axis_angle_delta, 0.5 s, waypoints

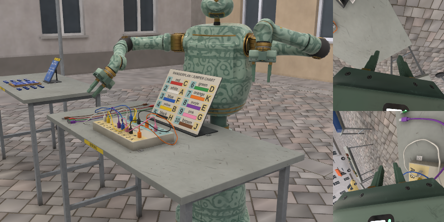R 573 -432 1033, 65 -32 -69, -69 15 -71, 27. L 372 378 1145, 16 5 -99, -35 94 -1, 50. Base. Camera 1866 924 1395, -80 -55 -24, -57 82 -1

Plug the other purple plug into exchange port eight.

right position: -0.2 -9.5 -2.4; rotation: -0.75 0.24 0.62 38.2
left position: 0.0 0.0 0.0
base: 0.0 0.0 0.0
